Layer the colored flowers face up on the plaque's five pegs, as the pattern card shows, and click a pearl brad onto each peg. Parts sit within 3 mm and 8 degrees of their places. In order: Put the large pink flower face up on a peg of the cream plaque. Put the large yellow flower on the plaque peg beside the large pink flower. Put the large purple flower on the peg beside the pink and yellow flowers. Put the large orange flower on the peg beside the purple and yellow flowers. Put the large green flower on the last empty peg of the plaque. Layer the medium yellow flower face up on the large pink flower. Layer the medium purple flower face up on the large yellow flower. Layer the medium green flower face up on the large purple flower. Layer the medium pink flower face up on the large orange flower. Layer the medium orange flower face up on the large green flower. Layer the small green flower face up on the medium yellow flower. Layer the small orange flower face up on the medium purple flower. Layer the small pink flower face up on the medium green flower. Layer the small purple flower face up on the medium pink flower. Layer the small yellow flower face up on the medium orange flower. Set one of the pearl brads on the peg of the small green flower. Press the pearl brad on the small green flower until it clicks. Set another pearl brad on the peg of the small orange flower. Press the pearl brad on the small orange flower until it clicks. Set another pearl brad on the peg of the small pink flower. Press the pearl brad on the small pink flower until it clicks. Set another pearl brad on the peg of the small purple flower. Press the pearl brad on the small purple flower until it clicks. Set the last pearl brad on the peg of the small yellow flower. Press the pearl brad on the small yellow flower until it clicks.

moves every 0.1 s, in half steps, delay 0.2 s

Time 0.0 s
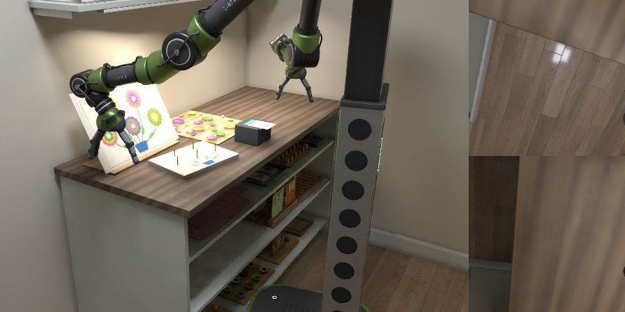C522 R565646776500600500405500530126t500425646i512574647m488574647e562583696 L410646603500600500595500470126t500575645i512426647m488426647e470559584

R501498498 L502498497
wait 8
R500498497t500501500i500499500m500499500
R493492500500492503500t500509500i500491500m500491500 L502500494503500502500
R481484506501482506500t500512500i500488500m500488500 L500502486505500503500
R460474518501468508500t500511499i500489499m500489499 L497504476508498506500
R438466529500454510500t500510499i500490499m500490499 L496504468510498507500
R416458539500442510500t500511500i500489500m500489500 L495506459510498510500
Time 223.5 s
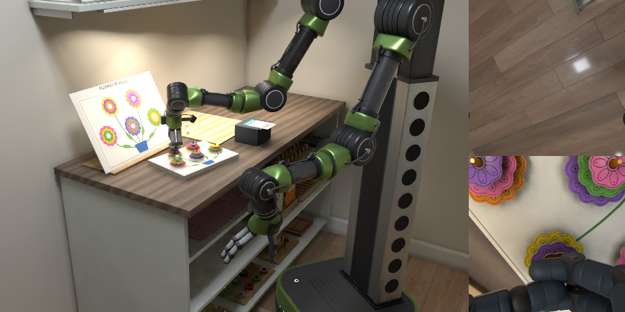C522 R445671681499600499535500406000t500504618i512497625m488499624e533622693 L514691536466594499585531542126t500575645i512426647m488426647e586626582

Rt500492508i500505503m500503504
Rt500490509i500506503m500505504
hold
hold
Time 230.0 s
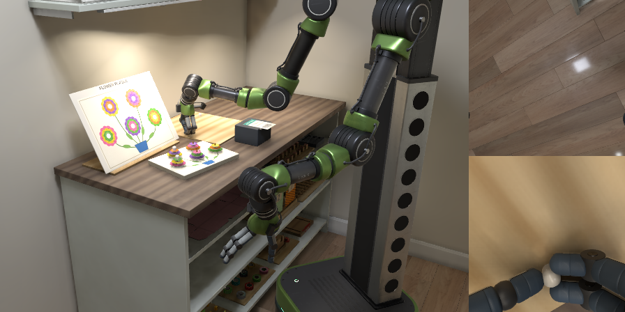C522 R450680749500600500549500413003t500490629i512511630m488508630e543628716 L514691536466594499585531542126t500575645i512426647m488426647e586626582

Ri500497499m500498500
hold
hold
R501480498
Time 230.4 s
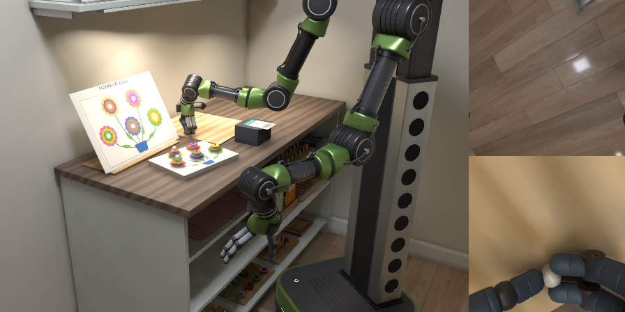C522 R450680749500600500549500413003t500490629i512511631m488508631e543628716 L514691536466594499585531542126t500575645i512426647m488426647e586626582

R502458491
R507436465
R511424435
R518420400
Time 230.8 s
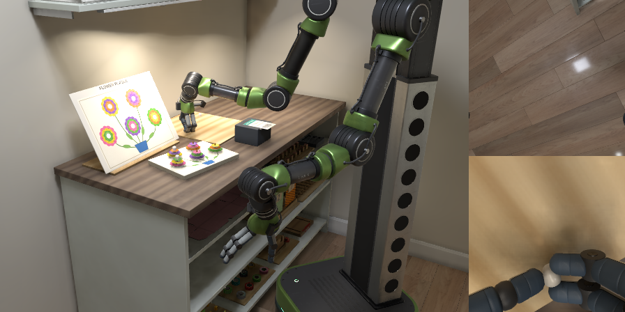C522 R450675748500600500549500413003t500490629i512511631m488508631e543628715 L514691537466594499585531542126t500575645i512426647m488426647e586626582

R523422373i500496498
R529432357m500497499
R530442348t500504498
R532454346
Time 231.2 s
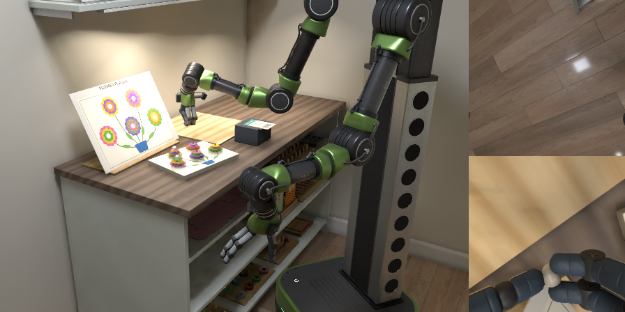C522 R453662729499600500549501413003t500490629i512511631m488508631e546629710 L514691536466594499585531542126t500575645i512426647m488426647e586626582

R533466341i500495498
R537480340i500495497
R537490342
R536502355
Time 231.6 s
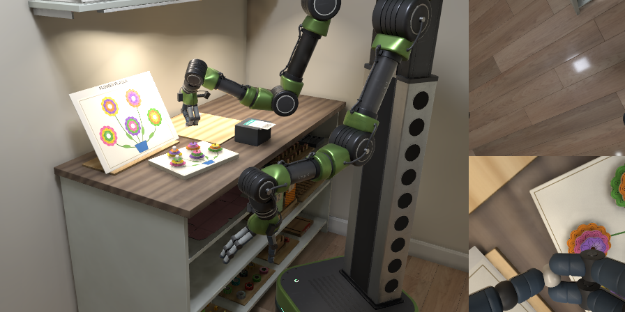C522 R458656703499600501549501413002t500490629i512510631m488508631e547629703 L514691536466594499585531542126t500575645i512426647m488426647e586626582

R531512373
R525520404
R519522433
R511516464t500503499i500496498m500498499
